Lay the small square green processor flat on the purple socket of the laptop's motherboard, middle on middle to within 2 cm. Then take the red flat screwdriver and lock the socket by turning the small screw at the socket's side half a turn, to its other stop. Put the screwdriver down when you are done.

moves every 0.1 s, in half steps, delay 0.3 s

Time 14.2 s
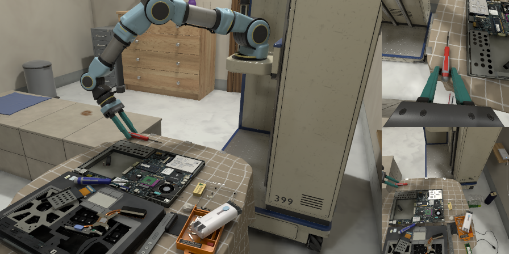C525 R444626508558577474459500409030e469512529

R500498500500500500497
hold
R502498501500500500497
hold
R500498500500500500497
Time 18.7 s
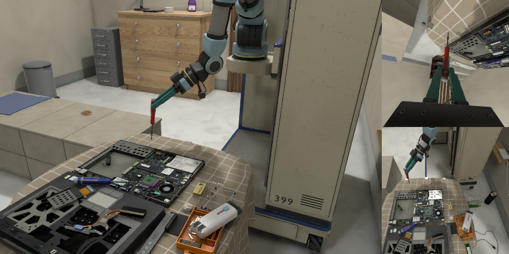C525 R465593500421559485518500402018e534467500

R500508500
R500498500
hold
hold
hold
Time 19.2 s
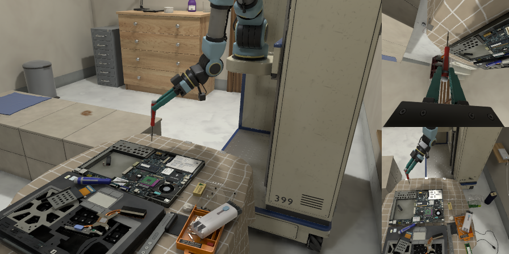C525 R465594500420559485518500402018e530469500

hold
hold
R500502500
hold
R502504501
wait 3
R500504500503500490500
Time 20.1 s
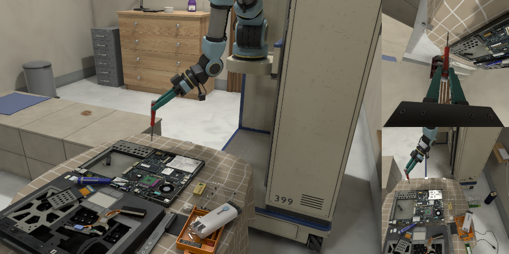C525 R465594500420559485518500402018e530469500

R500504500504500481500
R502506501506500472500
R504508501506498465500
R506508502506498462500
R506508502507498460500
R504508501509500462500
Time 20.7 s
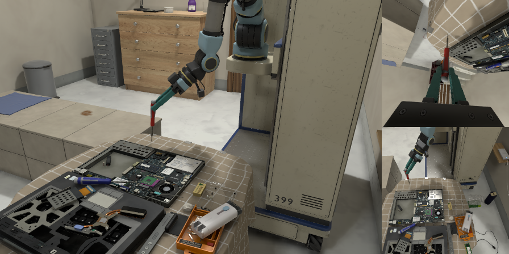C525 R465595500427567487518500402018e530464506

R504508501509500462500
R506508502506500462500
R506508502506500462500
R506508502507498460500
R506508502506498462500
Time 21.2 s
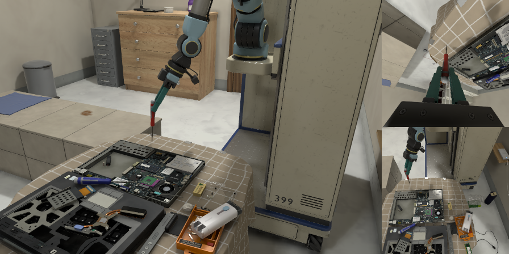C525 R465596500453588492518500402018e528457516

R506508502505500466500
R504508501506500472500
R504508501504500481500
hold
hold
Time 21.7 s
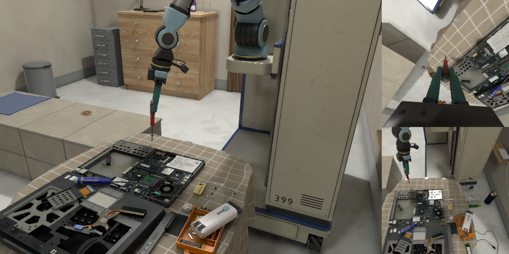C525 R466597500483598496518499402018e523458518

R502494501501500498490
R503486500
R499472494500496497500
R496460485498492499500
R495454464500486500500
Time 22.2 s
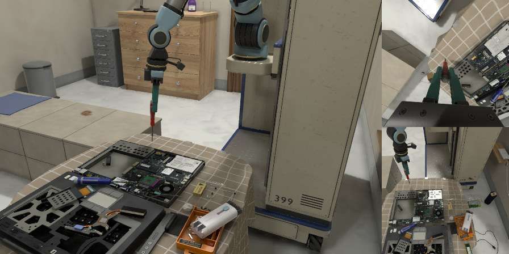C525 R466596500490600498518500402018e521459517

R496458442501476498500
R494468421502466497500
R496478405501460496500
R500486393501458496500
R504490391501458496500
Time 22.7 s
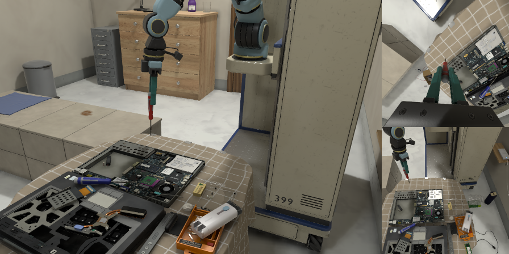C525 R466587493492600497529500404017e526456518

R508494392502458497500
R513496392501458498500
R520500393500458497500
R523504395500458497500e496546452
R525506399501462498500
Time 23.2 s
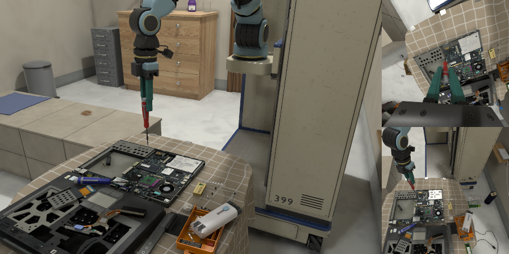C525 R465583465498600498563500422017e523464509

R527510406501464498500
R524512423501470498500
R519514444501478498500
R512512467500488500500
R506510485500494500500
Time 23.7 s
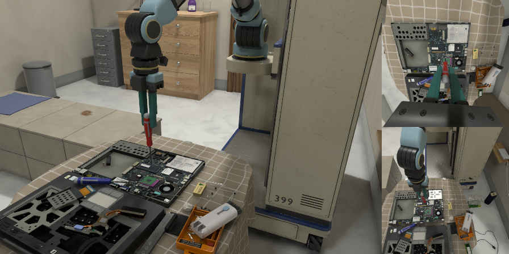C525 R471585437501600499587499451017e522477496

R502504497
hold
hold
hold
hold
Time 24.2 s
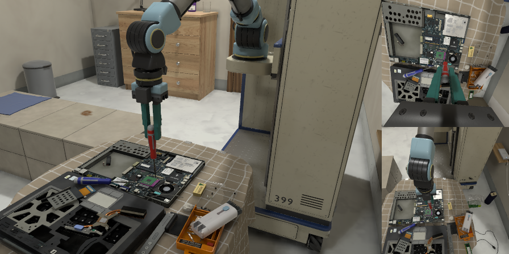C525 R474588428501600501592499462017e522483492

hold
R499498502
hold
R499498502
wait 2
R499502504
R500506507
R500510507
R499512504
R499510504
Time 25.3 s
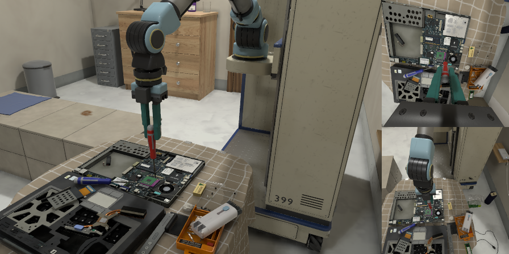C525 R474588429501600500592499461017e521483492

hold
hold
R500498500
hold
hold
